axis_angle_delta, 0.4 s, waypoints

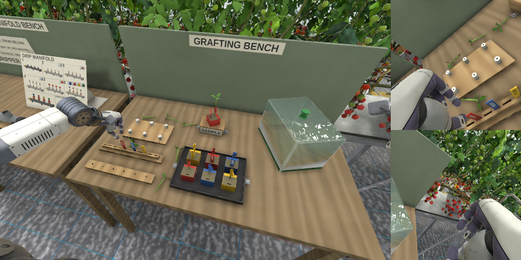R 549 -376 344, 35 -19 -92, 81 -43 40, 16, tips 17 25 107, 17 69 108, 6 43 74, -10 40 66, -22 39 60. L 547 457 130, 0 -1 -100, -100 0 0, 5, tips 15 -32 124, 15 -61 126, 7 -43 74, -9 -40 66, -21 -39 60. Base. Head 15 45. Camera 129 21 665, 68 18 -71, 26 -97 0

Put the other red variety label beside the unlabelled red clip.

right position: 0.0 0.0 0.0; gripper: 1.6; thumb: 0.0 0.0 0.0; index: 0.0 0.0 0.0; middle: 0.0 0.0 0.0; ring: 0.0 0.0 0.0; little: 0.0 0.0 0.0
left position: 0.2 0.5 -4.6; rotation: 0.77 0.20 0.60 0.8; gripper: 0.6; thumb: 0.0 0.0 0.0; index: 0.0 0.0 0.0; middle: 0.0 0.0 0.0; ring: 0.0 0.0 0.0; little: 0.0 0.0 0.0
base: 0.0 0.0 0.0
